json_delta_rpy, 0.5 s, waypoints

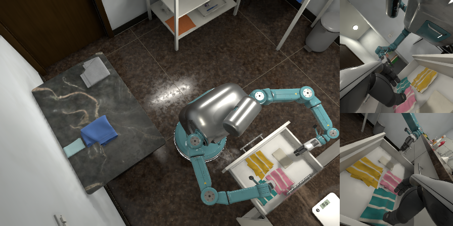R 590 -30 789, 3 -13 -99, 23 96 -12, 60, tips 15 9 125, 21 84 125, 4 84 125. L 552 301 782, -2 -50 -87, 5 86 -50, 30, tips 15 -24 124, 21 -69 125, 4 -70 125. Base. Camera 409 -541 2409, -32 19 -93, 58 82 -3

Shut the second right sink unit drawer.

{"right": {"position": {"x": 6.2, "y": -8.3, "z": 2.5}, "rotation": {"roll": -0.3, "pitch": -0.2, "yaw": -0.3}, "grip": 0.63, "thumb": {"thumb_x": 0.1, "thumb_y": -0.2, "thumb_z": 0.0}, "index": {"index_x": 0.0, "index_y": 0.2, "index_z": 0.0}, "middle": {"middle_x": 0.0, "middle_y": -0.1, "middle_z": 0.0}}, "left": {"position": {"x": -4.9, "y": 0.6, "z": 0.1}, "rotation": {"roll": -0.6, "pitch": -0.1, "yaw": 0.6}, "thumb": {"thumb_x": 0.1, "thumb_y": -1.5, "thumb_z": 0.0}, "index": {"index_x": 0.0, "index_y": 1.0, "index_z": 0.0}, "middle": {"middle_x": 0.0, "middle_y": 1.0, "middle_z": 0.0}}, "base": {"forward": 0.2, "left": 0.1, "turn_left": 0.1}}
